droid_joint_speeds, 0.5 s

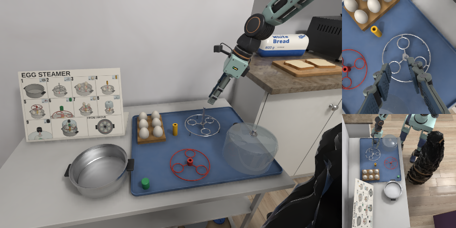R joints 64 38 24 105 2 24 -47, 479 -348 190, 38 -1 -93, -3 -100 0, 34. Torso joints 366. Base. Camera 485 306 544, 21 -79 -57, -97 -25 0

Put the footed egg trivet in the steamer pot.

[0.10, 0.07, 0.03, 0.01, -0.01, -0.04, -0.11, 0.75, 0.000, 0.000, 0.000, 0.000]
